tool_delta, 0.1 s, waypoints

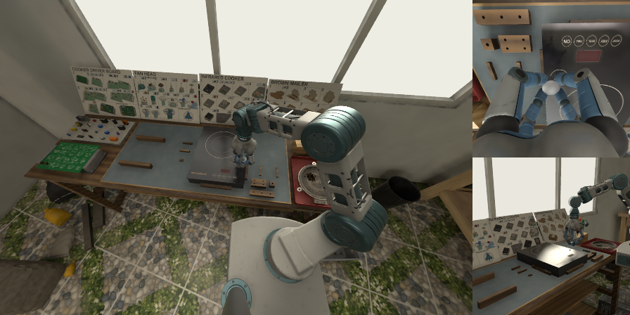R 33 632 433, 0 100 0, -61 0 79, 25, tips 0 -22 156, 22 0 157, 0 22 157, -22 0 157. Base. Head 3 55. Camera 761, 0 82 57, 100 0 0

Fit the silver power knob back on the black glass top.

R508519518499500500486t500526485i457500469m500459469r542500469 B500500499 E498495
